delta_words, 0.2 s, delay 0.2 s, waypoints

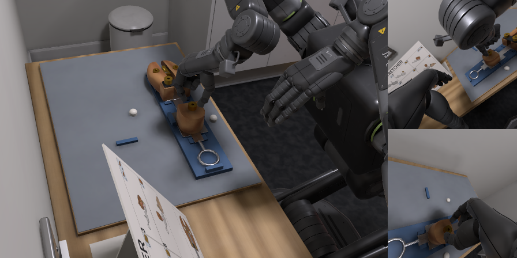R 52 605 713, 0 100 -1, -93 0 38, 13, tips 15 27 125, 15 67 125, 6 44 74, -10 40 66, -22 39 59. L 238 509 595, 0 100 0, 95 0 30, 96, tips 15 12 123, 21 -106 124, 4 -106 125, -13 -107 122, -28 -104 102. Camera 718, 6 70 71, 100 -9 0

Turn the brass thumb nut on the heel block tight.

R right 2 down 12 away 4 ccw 37 open 1t500500500i500499500m500500500r500500499l500500500 L away 1 tipaway 0
